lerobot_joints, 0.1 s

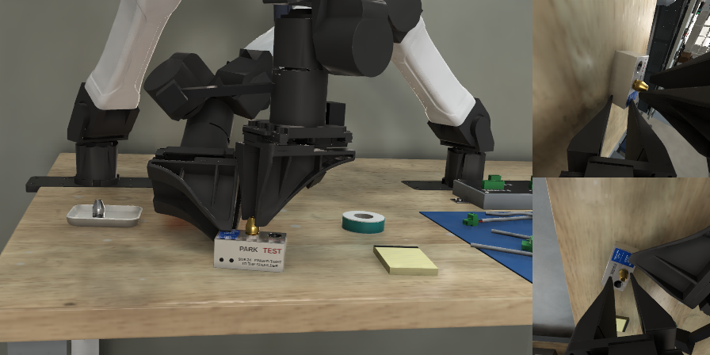R joints 30 35 73 70 91 -76, 443 -127 54, 2 0 -100, -96 -29 -2, 26. L joints 66 50 80 6 131 -58, 418 -151 25, 82 -22 -53, 51 -16 85, 25. Camera 1105 -252 226, -96 20 -20, 19 98 5
{"right_j1.pos": 30.4, "right_j2.pos": 35.4, "right_j3.pos": 73.5, "right_j4.pos": 70.1, "right_j5.pos": 90.8, "right_j6.pos": -76.5, "right_grip.pos": 35, "left_j1.pos": 65.6, "left_j2.pos": 49.5, "left_j3.pos": 79.8, "left_j4.pos": 5.6, "left_j5.pos": 131.0, "left_j6.pos": -58.0, "left_grip.pos": 34}

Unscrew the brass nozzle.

{"right_j1.pos": 29.7, "right_j2.pos": 39.2, "right_j3.pos": 66.9, "right_j4.pos": 73.0, "right_j5.pos": 90.5, "right_j6.pos": -53.4, "right_grip.pos": 35, "left_j1.pos": 65.6, "left_j2.pos": 49.5, "left_j3.pos": 79.8, "left_j4.pos": 5.6, "left_j5.pos": 131.0, "left_j6.pos": -58.0, "left_grip.pos": 32}
